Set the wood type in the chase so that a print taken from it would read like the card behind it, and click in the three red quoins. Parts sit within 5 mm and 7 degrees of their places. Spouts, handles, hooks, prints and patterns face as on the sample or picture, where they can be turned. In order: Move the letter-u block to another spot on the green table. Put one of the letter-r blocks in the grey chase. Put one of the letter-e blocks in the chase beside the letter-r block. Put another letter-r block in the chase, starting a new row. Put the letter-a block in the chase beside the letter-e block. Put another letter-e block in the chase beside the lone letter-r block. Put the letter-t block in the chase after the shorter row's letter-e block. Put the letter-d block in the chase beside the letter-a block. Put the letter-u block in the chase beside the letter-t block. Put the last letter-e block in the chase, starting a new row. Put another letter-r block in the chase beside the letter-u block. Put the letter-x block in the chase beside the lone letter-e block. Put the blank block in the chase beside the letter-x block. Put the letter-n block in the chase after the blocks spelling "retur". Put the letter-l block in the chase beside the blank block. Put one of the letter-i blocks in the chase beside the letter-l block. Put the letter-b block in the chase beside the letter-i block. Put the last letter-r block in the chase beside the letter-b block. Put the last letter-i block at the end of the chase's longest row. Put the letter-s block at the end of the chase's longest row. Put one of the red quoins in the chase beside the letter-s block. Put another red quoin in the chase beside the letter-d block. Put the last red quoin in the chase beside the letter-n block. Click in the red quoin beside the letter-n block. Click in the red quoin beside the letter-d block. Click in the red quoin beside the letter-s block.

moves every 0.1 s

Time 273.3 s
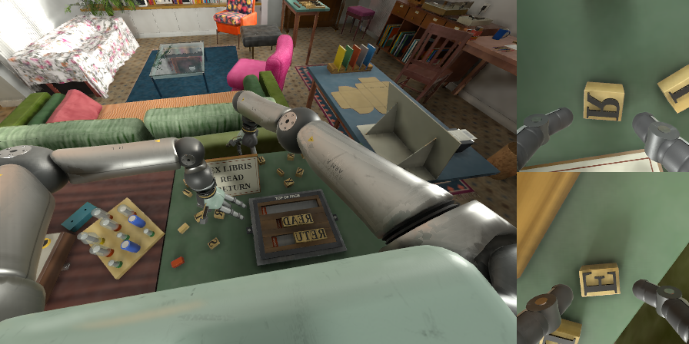C554 R485659388484598488428497569047t500467645i523602629m500531647r477603629e524567326 L462659319502600500401502514047t500533645i523397629m500469647r477398629e393569299 E491554

hold
hold
R501501496
R501505495t500501500m500498499e502502501
R502511495500500501500t500505500m500494499
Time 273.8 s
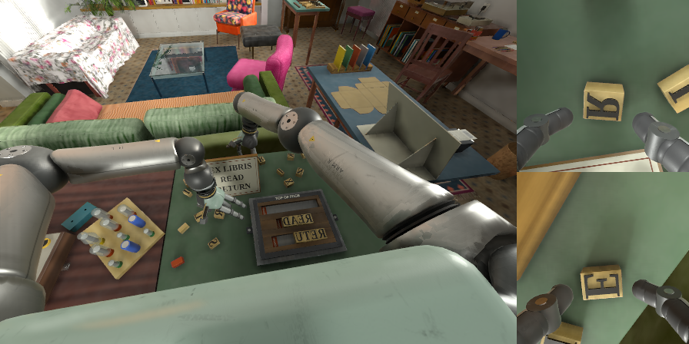C554 R485661388484598488428497569045t500467645i523602629m500530647r477603629e525567326 L462659319502600500401502514047t500533645i523397629m500469647r477398629e393569299 E491554

R502514496t500508500m500495500
R502512497t500505500m500496500
R501507497t500505500m500496500
Rt500505500m500495500
Rt500501500m500498500
R502499497t500502499i500497503m500496499r500498502
